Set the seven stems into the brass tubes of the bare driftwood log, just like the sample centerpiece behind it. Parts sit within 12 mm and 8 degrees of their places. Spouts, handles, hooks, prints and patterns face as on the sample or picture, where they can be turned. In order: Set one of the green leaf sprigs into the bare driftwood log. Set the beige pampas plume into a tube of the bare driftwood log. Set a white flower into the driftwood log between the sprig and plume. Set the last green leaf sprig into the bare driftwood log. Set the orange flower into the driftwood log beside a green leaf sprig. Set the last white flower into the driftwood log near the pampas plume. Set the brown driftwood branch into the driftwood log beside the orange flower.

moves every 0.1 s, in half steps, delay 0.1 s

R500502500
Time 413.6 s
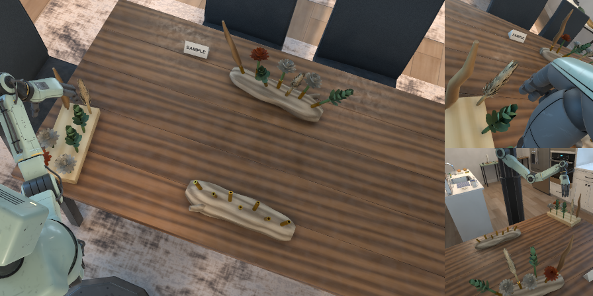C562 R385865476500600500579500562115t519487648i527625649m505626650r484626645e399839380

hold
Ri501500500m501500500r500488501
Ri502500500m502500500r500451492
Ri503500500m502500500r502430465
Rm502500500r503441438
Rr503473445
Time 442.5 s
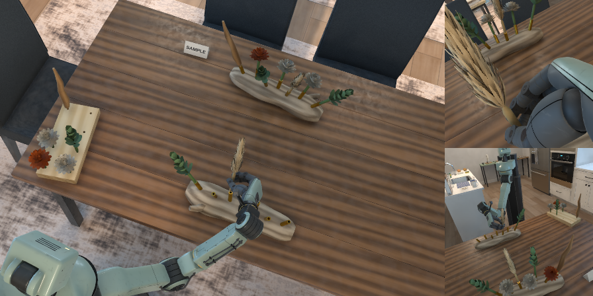C562 R547895422446559559580516557005t520542649i531566650m508567650r487552568e495915340

R500504500
hold
hold
hold
R498504501505498496500
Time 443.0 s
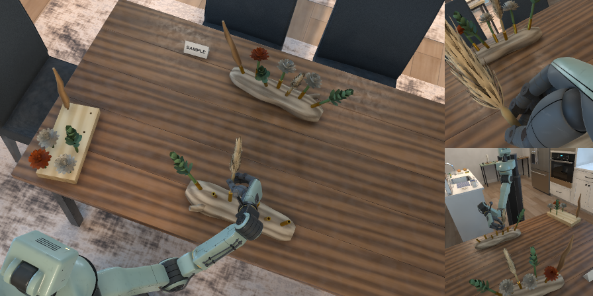C562 R547896422446560559580516557005t520542649i531566650m507567650r487552568e494916340

R498504501510498493500
R499508498
R499512498
R499512498
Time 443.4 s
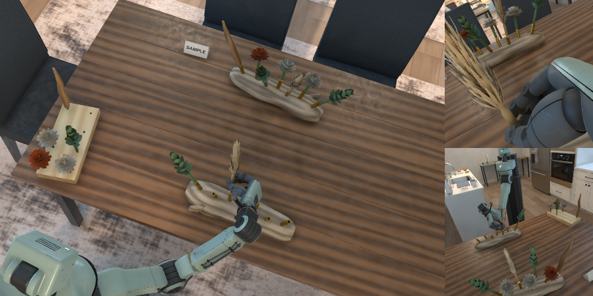C562 R547897422447559561580511558005t520542649i531566650m507567650r487552568e493918339

R499510498
hold
R500504500
hold
hold
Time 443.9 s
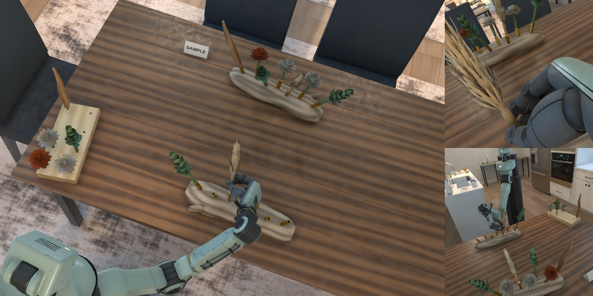C562 R547898421447559561580511559005t520542649i531566650m507567650r487552568e492919338

R500516496500498500500
R501528493500496500500
R501530493500496500500
R501526493497496499500
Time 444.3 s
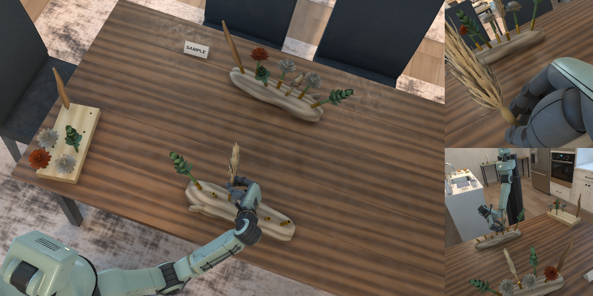C562 R547902420446559560579511560005t520542649i531566650m507567650r487552568e491919337

R502520495497496499500
R501512497497496499500t498510497i499497498m500494497
R500506500t499503499i500499499m500498499
Rt500499500i500501500m500501500
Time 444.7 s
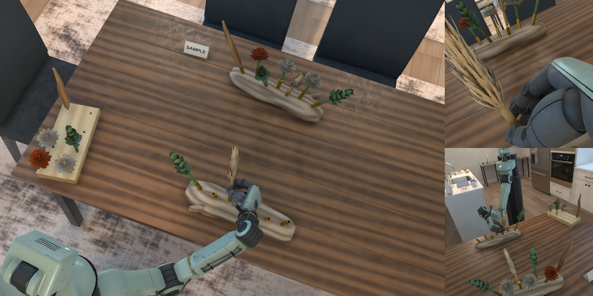C562 R547905419444560558577512562005t520542649i531566650m507567650r487552568e491920337

hold
Rt500499500i500501501m500501500
Ri500501500m500501500
Rt500497500i500503500m500503500
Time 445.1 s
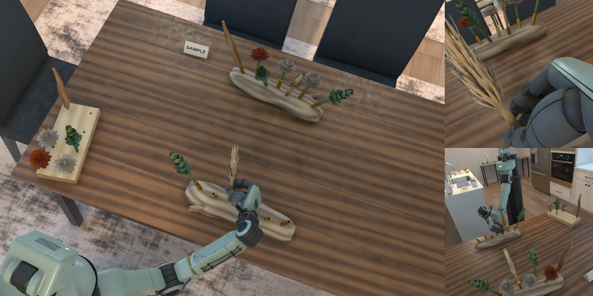C562 R547905419444560558577512562009t520540649i531567651m507568650r487552568e491920337

Rt500494500i500508500m500507500r500499503
Rt500492500i500511500m500509500r500499506
Rt500493499i499510499m500509500r500499506
Rt500497499r500499506
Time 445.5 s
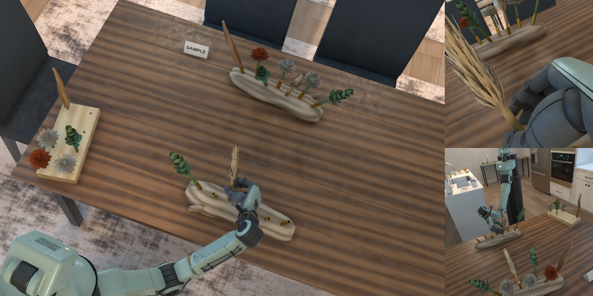C562 R547905419445560558577512562024t520533649i531576650m507576650r487551572e491920337

Ri500503500m501503500r500498505
Rr500498505
hold
hold
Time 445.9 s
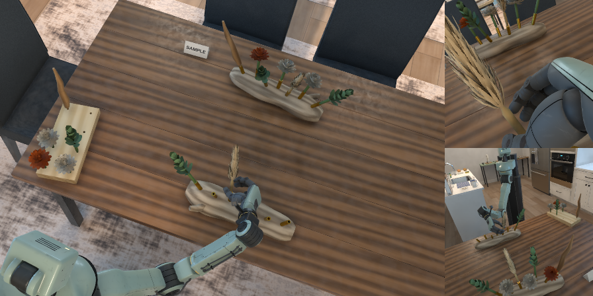C562 R547905419445560558577512562030t520531648i531581650m508580650r487548579e491920337

R517496479
R533488458
R543482446
R540484444
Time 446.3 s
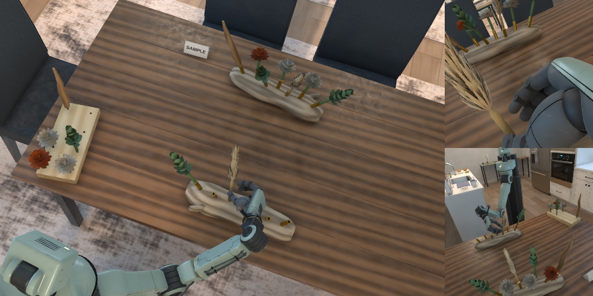C562 R552903413445560558577512562030t520531648i531581650m508581650r487548579e493918335

R522486454
R496492469500500500500
R458496478503500501500
R424500485505500502500
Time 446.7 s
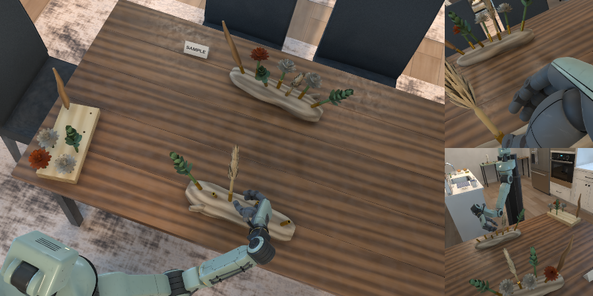C562 R554900404445560558578512562030t520531648i531581650m508581650r487548579e497916331

R404504493505500502500
R392508500505498502500
R388514507506496504500
R390518510505496506500
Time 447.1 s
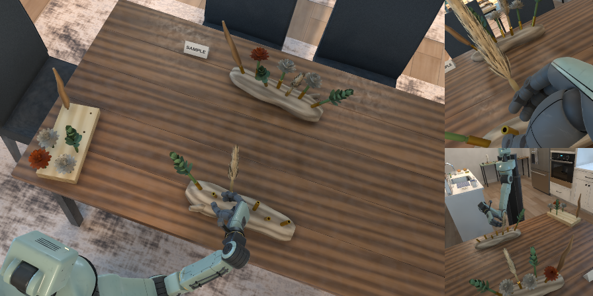C562 R532901403444557561578510562030t520531648i531581650m508581650r487548579e484927328

R391522514505496506500
R391526518505496506500
R393528522505494506500
R397530525508494507500
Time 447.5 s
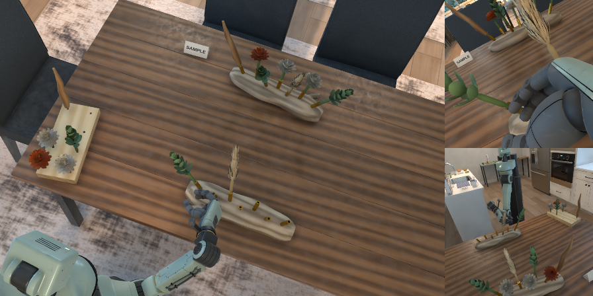C562 R508905406441552562576510564030t520531648i531581650m508581650r487548579e465936325

R399532530508496507500
R399532535505496506500
R400530536505496506500
R401528538505500506500
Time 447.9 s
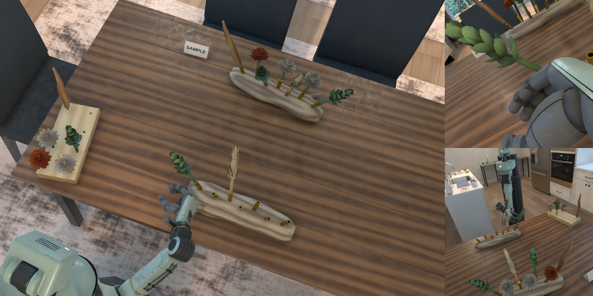C562 R485911413437547562573511567030t520531648i531581650m508581650r487548579e446941321

R401524543504502505500
R403520544506502504500
R409516541506504504500
R413512537
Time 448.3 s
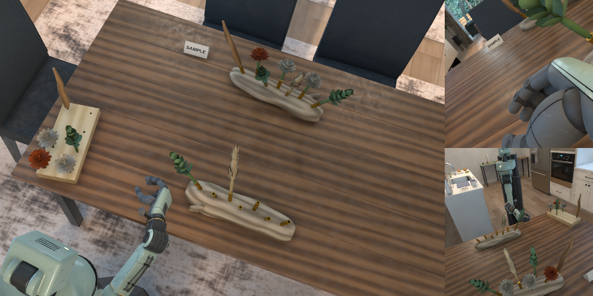C562 R463916423436542564574511567030t520531648i531581650m508581650r487548579e432942312

R417510535505504502500
R421510533505506502500
R422510531505506502500
R422508526505506502500
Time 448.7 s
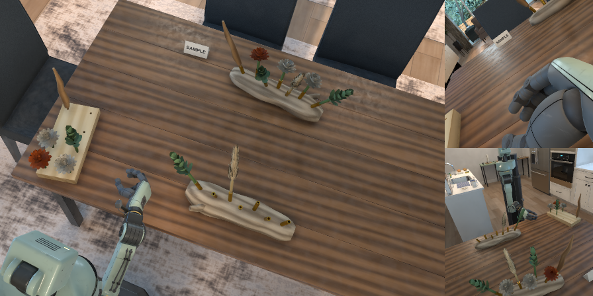C562 R445917430438540568576509564030t520531648i531581650m508581650r487548579e428942304

R423508519505506502500
R424506512507506501500
R426508502507504501500
R428508492509504500500
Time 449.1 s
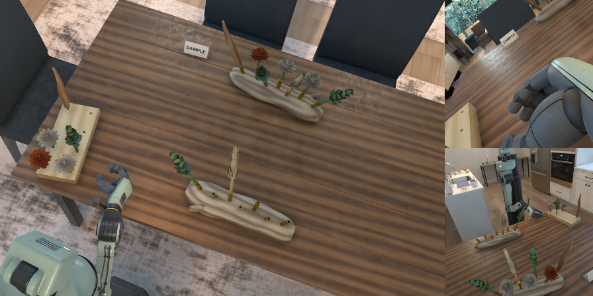C562 R427918434441536572579507561030t520531648i531581650m508581650r487548579e430941298

R430510482510504502500
R436510473512504501500
R441508464512502501500
R448508465512502503500
